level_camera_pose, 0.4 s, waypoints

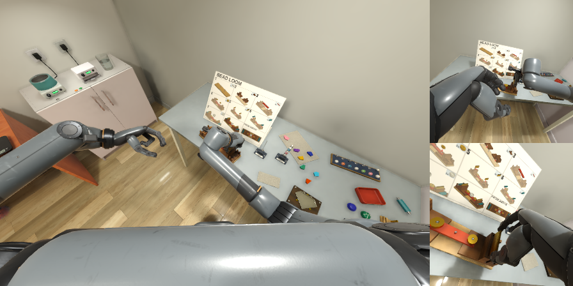R 90 622 390, 5 100 2, 81 -5 58, 33, tips 17 12 123, 26 78 125, 6 45 63, -14 43 57. L -209 446 272, 70 64 -31, -40 0 -92, 34, tips 17 -21 123, 26 -72 124, 6 -72 124, -13 -41 67. Base. Camera 728, 0 83 55, 100 0 0
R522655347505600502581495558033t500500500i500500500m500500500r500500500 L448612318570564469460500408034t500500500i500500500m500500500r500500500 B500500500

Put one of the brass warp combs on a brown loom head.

R523658348508600504581491558018t504528494i498471492 Lr500500499
